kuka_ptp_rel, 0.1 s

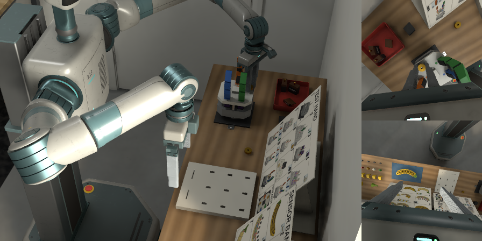R joints 147 56 -122 108 -57 98 -134, 483 -360 414, 0 0 -100, 0 100 0, 128. L joints 93 53 -96 104 91 -86 -158, 595 327 128, 0 0 -100, -47 -88 0, 24. Torso joints 643. Base. Camera 702 -1270 1435, -17 71 -68, 98 22 -1

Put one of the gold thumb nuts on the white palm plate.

L: PTP_REL {A1 0.00, A2 -0.01, A3 0.00, A4 0.00, A5 0.01, A6 -0.02, A7 1.21}
L: GRIP(0.2)
